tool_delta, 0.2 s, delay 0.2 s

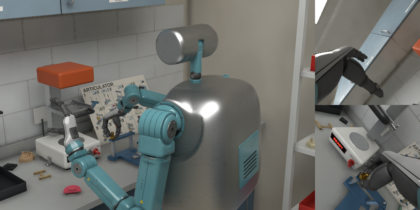R -207 711 1867, 0 100 0, -85 0 53, 27, tips 14 26 124, 24 67 125, 7 68 125. L -376 499 1504, -80 -22 56, -24 97 5, 96, tips 15 12 123, 21 -106 124, 4 -106 125. Base. Camera 1735, 0 29 96, 100 1 0

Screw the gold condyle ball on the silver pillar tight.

R499499500500500417502t501499500i500502500m500501500 L500500500 B500500500
